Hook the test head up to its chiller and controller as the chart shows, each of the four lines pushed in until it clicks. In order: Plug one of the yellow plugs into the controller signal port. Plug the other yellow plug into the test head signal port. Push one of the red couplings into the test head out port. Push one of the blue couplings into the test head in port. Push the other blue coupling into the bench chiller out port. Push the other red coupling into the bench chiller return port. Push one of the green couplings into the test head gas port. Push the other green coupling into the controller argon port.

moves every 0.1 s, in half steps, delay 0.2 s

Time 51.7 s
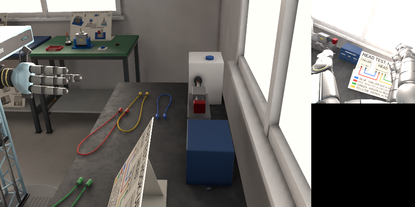C526 R424590484600507500502469405152t500408676i530590678m500590678r470590678e316478463

hold
Ri500503499r500503499
Ri500513494r500513494
Ri500520490r500520490
Ri500528482r500528482
Ri500522485r500522485
Ri500515489r500515489
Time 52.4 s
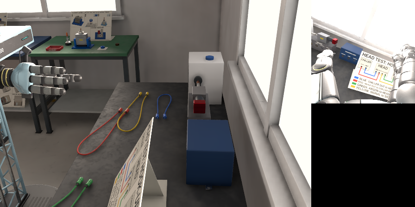C526 R424590484600507500502469405152t500408676i530605671m500590678r470605671e316478463

Ri500507494r500507494
hold
Ri500501499r500501499
R502502504498500501500t500504500m500497500
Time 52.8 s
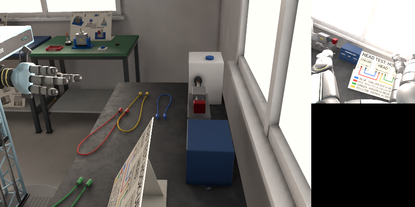C526 R424590484600507500502469405152t500407676i530623659m500590678r470623659e316478463

R505504507495498504500t500507500m500493500
R508504509492498506500t500510500m500490500
R510504509492498506500t500511500m500490500
R512506512491498508500t500510499m500490499
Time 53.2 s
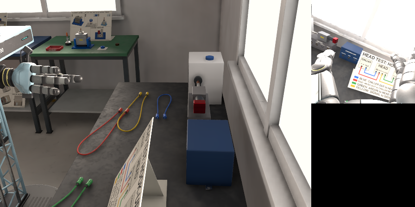C526 R425591485600509500503467406149t500413676i530622659m500585679r470622659e317478463

R515508515487496510500t500508499m500489499
R525514528477492517500t500506499m500489499
R541524543465488526500t500506500m500490500
R550528555457484532500t500507500m500490500e586446557
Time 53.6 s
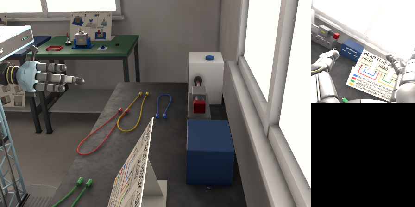C526 R427592488599515502508459409124t500424676i530623659m500571678r470623659e321474466

R552530560455478532500t500508500m500489500e577450558
R550530559456476530500t500508500m500488500e580450564
R547528558458474529500t500509500m500488500e584454573
R548528560460472528500t500509500m500494500e582454578
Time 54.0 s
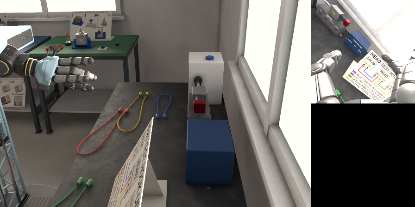C526 R437599499593537507530437428104t500431676i530623659m500559678r470623659e337465475

R546526561461468526500t500509500m500495500e577460578
R542528562461466526500t500509500m500497500e575468577
R543528564463464525500t500509500
R544530571462460523500t500504500
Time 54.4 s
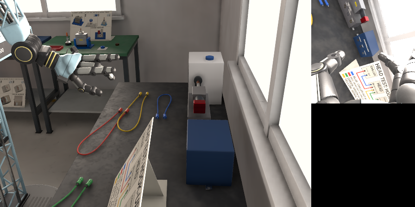C526 R447606512582556513556428458086t500440676i530623659m500550678r470623659e354458490

R544530572464456522500t500508500i500500499m500482498r500500499
R539528570469456518500t500501500i500502498m500499500r500502498
R532524565473460514500t500504500e559494570
R530522563475462513500i500503497r500503497e559496575
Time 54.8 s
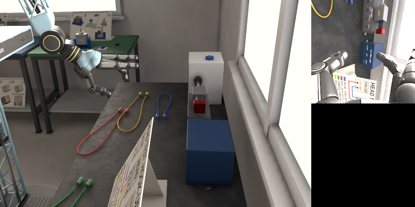C526 R456613526567572519573432498070t500448676i530621660m500541677r470621660e370454505

R534526579472454512500i500505496r500505496e561502572
R539532590471444513500e562512563
R536534589474442509500e558518558
R533532586476446506500e551522548
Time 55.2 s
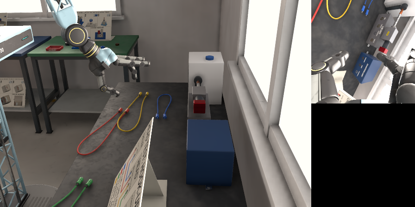C526 R462619542553581524573441535073t500450676i530621660m500547678r470621660e383454519

R524524575482454503500e538524523
R516518556488466503500e524524496
R512516543492472501500e515526474
R513514540491474499500e515524480
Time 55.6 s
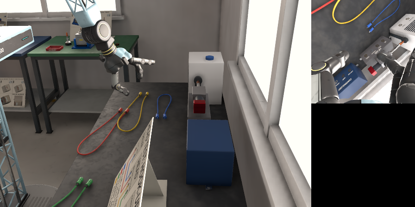C526 R468625559540587528556453568073t500450676i530623658m500547678r470623658e393458529

R512514543493476499500e522514516
R514516553491470500500e534510553
R515524570488458498500e544514572
R520530583486450497500e549522577
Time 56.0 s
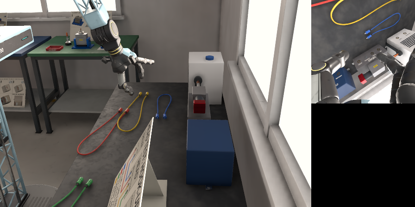C526 R471628567534589530541457580073t500450676i530623658m500547678r470623658e398463527

R521534593485444496500e548528577
R519534601484442494500e546532576
R520536607483438492500e545536585
R521538613484436489500e543538599
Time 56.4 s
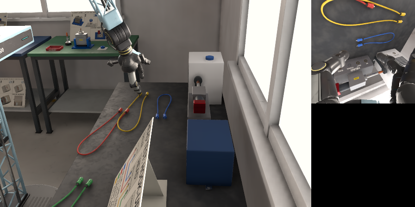C526 R475635585524592532507465594073t500450676i530623658m500547678r470623658e407467543

R520542618484434489500e539540605
R517542619486434488500e536544604
R516542617486432488500e530548600
R514544618488432488500e527552597
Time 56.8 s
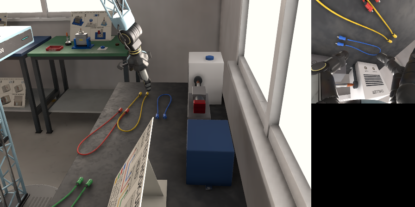C526 R479644609515594531460477589073t500450676i530623658m500547678r470623658e417476562

R514546618491434489500
R512546619492434491500
R512546614493434490500
R512544608495438489500e523572544
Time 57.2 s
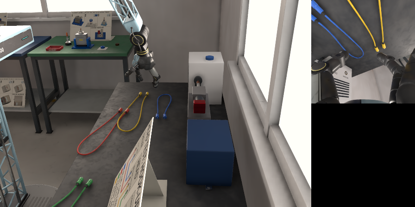C526 R482653634507595530420488559073t500450676i530623658m500547678r470623658e423487583

R510538594497448493500e523570523
R508534575499458494500e521564513
R507530551500470496500e518552505
R504528529501484497500e512538503
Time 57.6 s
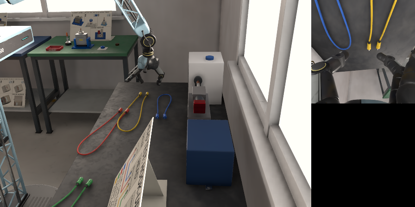C526 R484662656500596527402494520073t500450676i530623658m500547678r470623658e427502594

R500518511501494497500
R499508503
hold
hold
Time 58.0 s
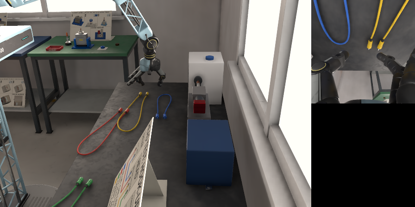C526 R485667661498596527400496508073t500450676i530623658m500547678r470623658e430510596

R499508498
R499516498503498501500e510520483
R497532499503496501500e515536474
R499542498504496500500
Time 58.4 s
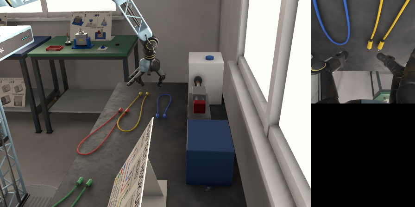C526 R485668661498596528400496509073t500450676i530623658m500547678r470623658e430511596

R498550501
R496548502502498499500
R486540504502498499500
R477528503
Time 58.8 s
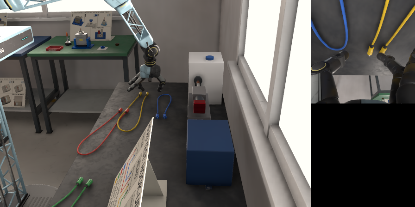C526 R484678661497595530400495506073t500450676i530623658m500547678r470623658e433519592

R462514503e502502490
R456504504
R467502504
hold
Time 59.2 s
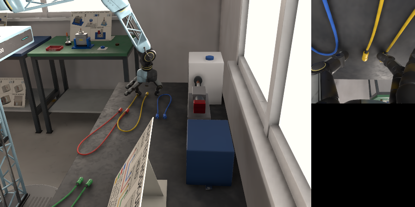C526 R479683662498595530400496505074t500450676i530623658m500547678r470623658e434523591

R504502500t500501500
R514500498
hold
hold
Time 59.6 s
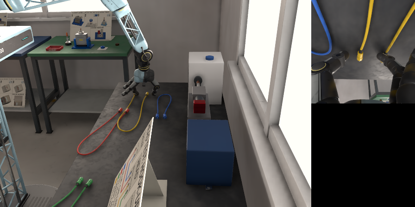C526 R477683662498595530400496505073t500451676i530623658m500547678r470623658e434522591

hold
R502504499t500502498i500501499m500498498r500501499
R502506499t500505493m500494492
R500508500t500505493
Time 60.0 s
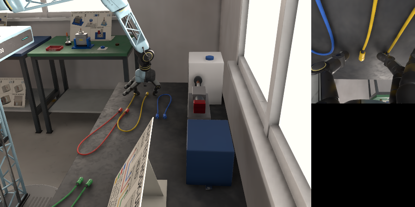C526 R478683662498595530400496505072t500451676i530623658m500547678r470623658e434522591

R498508501t500505493i500502498m500496493r500502498
R500506500t500505492m500496492
R500508500t500504493m500496492
R500508500m500496493
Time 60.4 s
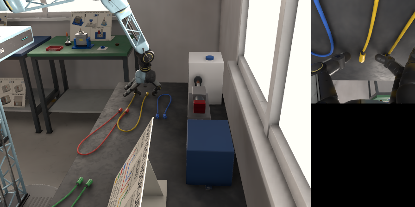C526 R478684662497595530400496505060t500457669i530622659m500540669r470622659e434524591

R500508500t500501496m500495495
R500508500t500501497m500495498
R500510500t500502497m500495499
R500510500t500502498m500495500
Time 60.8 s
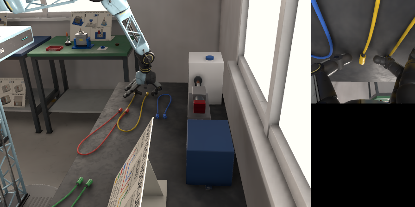C526 R478686662497595530400496505049t500462661i530622659m500534660r470622659e434525591

R500510500t500503499m500495500
R498510501t500504500m500495500
R498512501m500495500
Rt500503501m500495500
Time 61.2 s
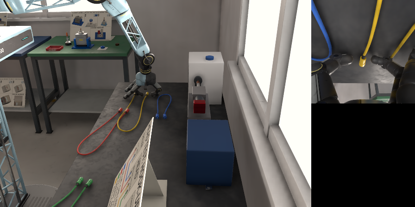C526 R478688663497595530400496505040t500464657i530623659m500528660r470622659e435527591

Rt500505501m500495500
Rm500495500
R496510500t500505501m500495500
Rt500504501m500495500
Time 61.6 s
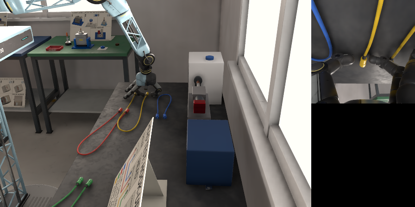C526 R478688663498595530400496505031t500468657i530624658m500522660r470622659e435528591

Rt500504501m500495500
Rt500504501m500495500
Rt500504501m500495500
Rt500504501m500495500
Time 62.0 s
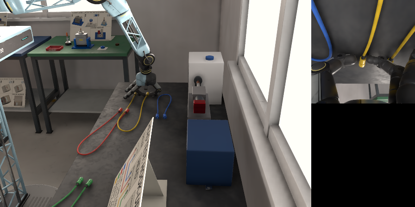C526 R478688663498595530400496505021t500472657i530624658m500517660r470622659e435528592

Rt500504501m500495500
Rt500504501m500495500
Rt500500501m500499500
Rt500506498i500499501m500490494r500501499
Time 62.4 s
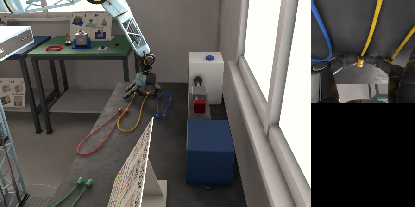C526 R478688663497595530400496505012t500476657i530624658m500512660r470622659e435528592

Rt500513494i500496503m500479486r500498502
Rt500519490i500492507m500471477r500494505
Rm500472479r500492507
Rt500520490i500499501m500471480r500496503
Ri500505495r500507493
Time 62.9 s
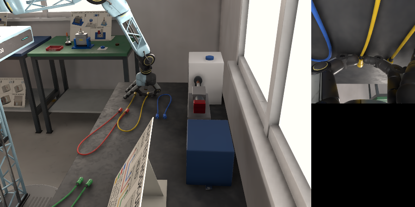C526 R478688663497595530400495505007t500478656i530624658m500509658r470619662e435528591

Ri500506494r500511491
Ri500506494m500471479r500511491
Ri500506494
Ri500506494
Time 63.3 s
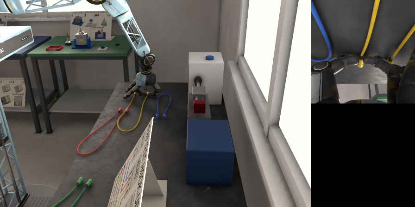C526 R478688663497595530400495505007t500479656i530624657m500509659r470620660e435528591

Ri500504496
hold
hold
hold
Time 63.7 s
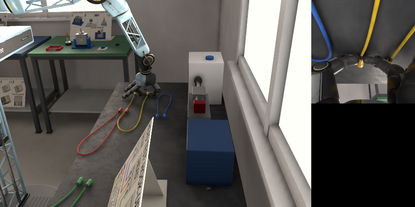C526 R478688663498595530400496505007t500479656i530629652m500509659r470625656e435528592

R498498501
R498484501
R500454500
R502424495
R508400479504502498500
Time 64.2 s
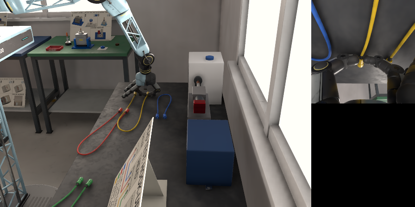C526 R478687663498595530400496505007t500479657i530630652m500509659r470625656e435526591

R518388462506506499500e484408444
R527388442508510499500
R530394428510512498500
R530404417509514496500
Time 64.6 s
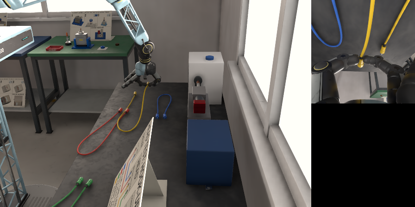C526 R480668659499595532400497508007t500479657i530630652m500509659r470625656e432510584

R531408410507516497500
R527416406506516499500
R524424400504518500500
R520434391503520501500
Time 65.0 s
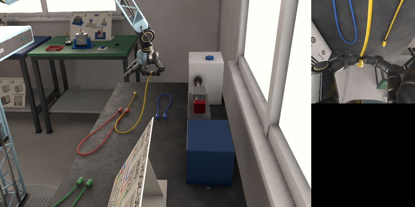C526 R486647643506592538402499518007t500479657i530630652m500509659r470625656e427494566

R515442384503522501500e459448431
R509454380500524500500e459452435
R505466376500526500500e461460434
R502478373501526502500e463468433
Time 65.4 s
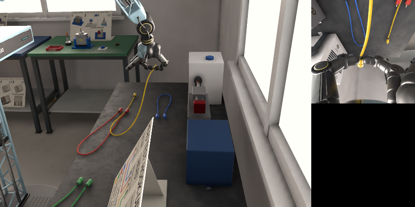C526 R490632620512591539405499532007t500479657i530630652m500509659r470625656e419482549

R498486370501526502500
R496494371499526503500
R492504371499528503500
R493514372501528502500
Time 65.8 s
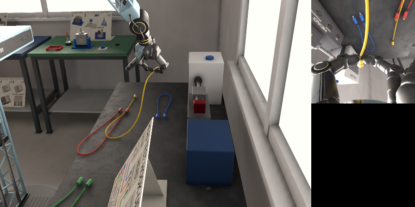C526 R491626593519591536413498550007t500479657i530630652m500509659r470625656e411475534

R491520373503528501500
R491528373503528501500
R492534375501530502500e480518443
R495542378501530502500e486522452
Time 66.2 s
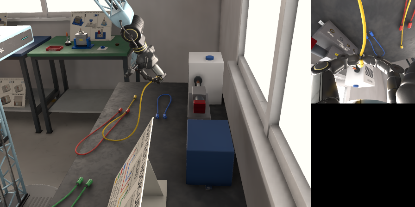C526 R490629566525591532425497566007t500479657i530630652m500509659r470625656e404475520

R500546380501530502500
R504552383500532504500
R510558387498534505500
R519562394496536506500
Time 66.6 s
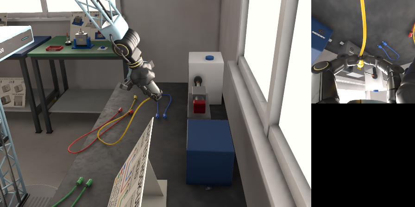C526 R489637540530591527442495581007t500479657i530630652m500509659r470625656e401480508

R527568397492536508500
R531572401488538507500
R537576408483538507500
R536576417478536505500
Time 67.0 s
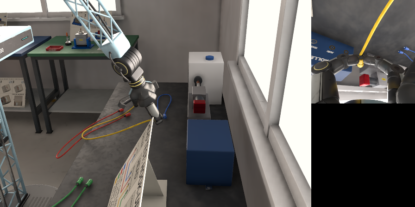C526 R492650517531593518464494593007t500479657i530630652m500509659r470625656e405490504

R535572424476534504500
R529562437477530501500
R524550450480524498500
R515536465484516498500
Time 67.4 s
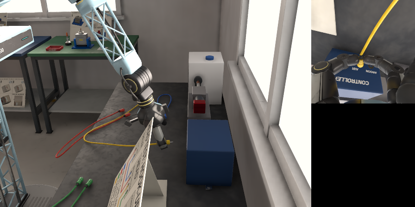C526 R499666497529596498490505599007t500479657i530630652m500509659r470625657e419503517

R510524478488510498500
R508512488491506500500
R504510494494506501500
R504508494496504500500
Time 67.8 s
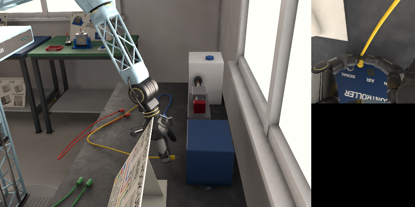C526 R503675488529595485503515599007t500479657i530630652m500509659r470625657e426512528

R504508494496504500500
R502504495
hold
hold
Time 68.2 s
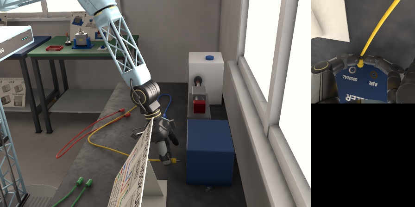C526 R504677487528594481507518598007t500479657i530630652m500509659r470625657e429515532

hold
hold
hold
R500500500
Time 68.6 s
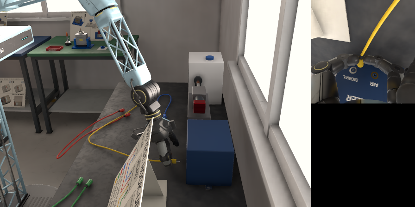C526 R504677486528594480507519598007t500479657i530630652m500509659r470625657e429515533

R502500495
R510500483500498500500
R517498473e501514493
R520498472e501516493
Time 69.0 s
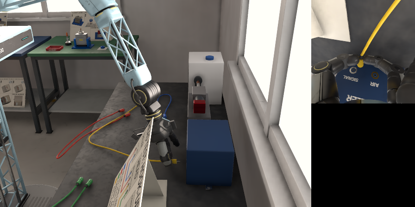C526 R504677486528594480507519598007t500479657i530630652m500509659r470625657e429515533

R517498479
R508498488
hold
hold
